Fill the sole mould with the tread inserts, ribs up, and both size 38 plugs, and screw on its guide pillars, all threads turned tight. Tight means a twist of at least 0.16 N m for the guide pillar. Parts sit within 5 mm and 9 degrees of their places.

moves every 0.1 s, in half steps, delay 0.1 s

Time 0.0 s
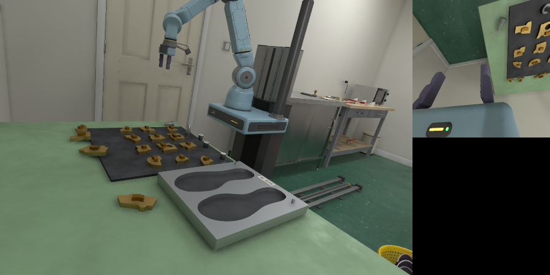C518 R455521545500600500556500417072e515420568

hold
B500500504
B500500513
B500500526
B500500538
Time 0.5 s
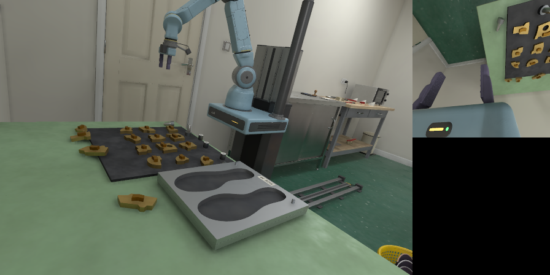C518 R456521542500600500558500419072e516420567

B500500550
B500500559
B500500566
B500500572
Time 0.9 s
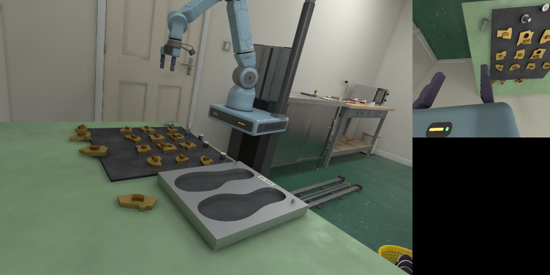C518 R464521525500600500570500429072e518420560

B500500575
B500500575
B500500573
B500500569
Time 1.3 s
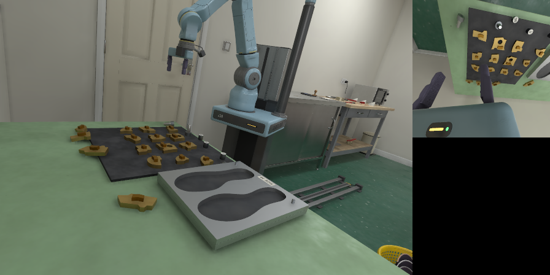C518 R480521504500600500584500447072e524420550

B500500564
B500500556
B500500546
B500500534
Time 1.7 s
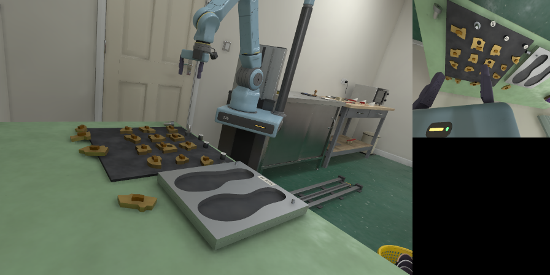C518 R496521489500600500593500463072e531420543

B500500521
B500500509
hold
hold
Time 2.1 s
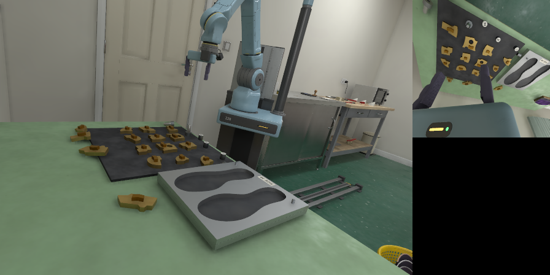C518 R501521485500600500595500468072e534420540

hold
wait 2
R500508500e500508500
R500520500e500520500
R500534500e500534500
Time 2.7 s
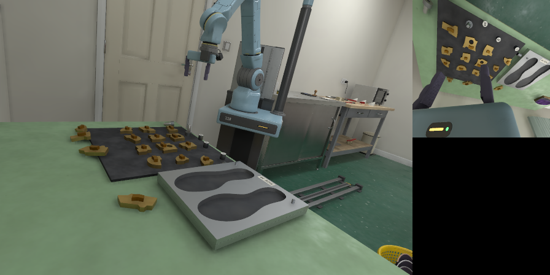C518 R501521486500600500595500468072e534420540

R500546500e498542498
R500554500e496546496
R500550500e496544496
R500540500e500540500
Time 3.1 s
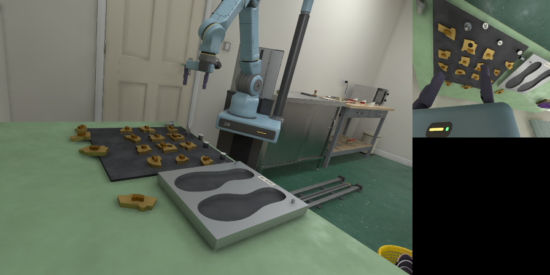C518 R501531486500600500595500468072e534429540

R500538500e500540500
R500540500e500540500
R500538500e502540500
R500538500e502540502
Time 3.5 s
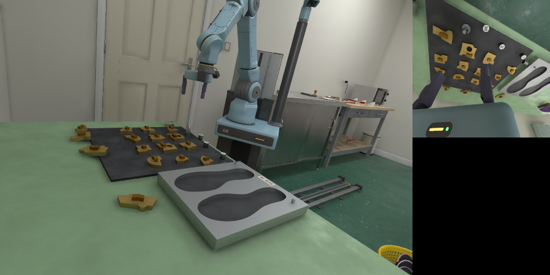C518 R501540486500600500595500468072e533438539

R500540500e500542502
R500540500e500542500
R500534500e504540502
R500520500e506530506
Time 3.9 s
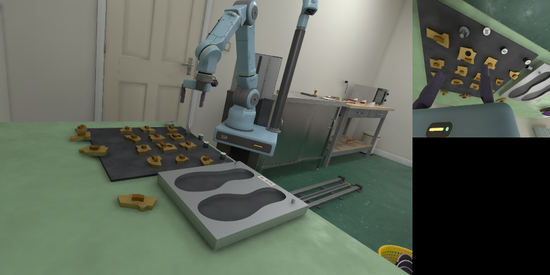C518 R501549486500600500595500468072e534447540

R500508500
hold
hold
hold
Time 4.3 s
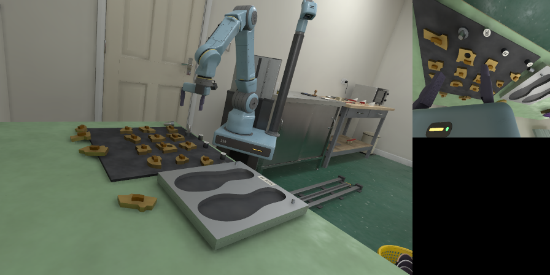C518 R501551485500600500595500468072e534451540

hold
R494490508502490500460
R484480518504476498460
R473480527506464498460
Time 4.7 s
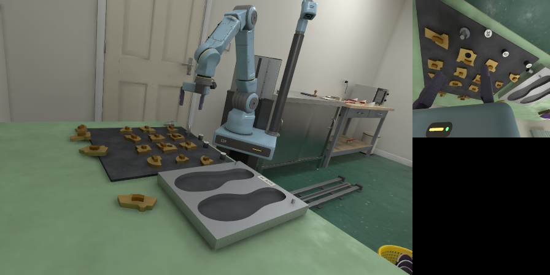C518 R500550487500600501596500473070e534451541

R465488533508454498460
R459496535510450500470
R455504535510450500500
R453514535508450500500
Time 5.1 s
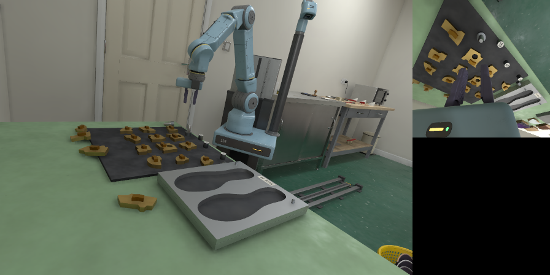C518 R492548494499600507600500507023e532450543

R451526535508450502500
R449542531508450504500
R451558527508452504500
R459574521506464504500
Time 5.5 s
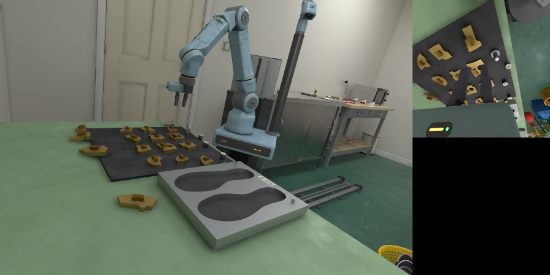C518 R481555501494599512590500544023e526453543

R472582515504476502500
R484572508502486502500
R494552502
R500524500500498502500
